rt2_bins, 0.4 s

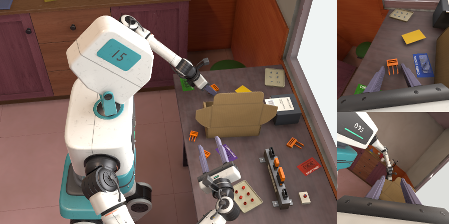R 406 -62 1087, -13 99 -7, 85 15 50, 57. L 472 502 777, 50 28 -82, 47 -88 0, 59. Base. Camera 258 -986 2339, 1 65 -76, 100 -2 -1

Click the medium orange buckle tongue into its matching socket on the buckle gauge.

0 128 128 128 128 128 128 142 128 128 128 128 128 128 200 128 128 128
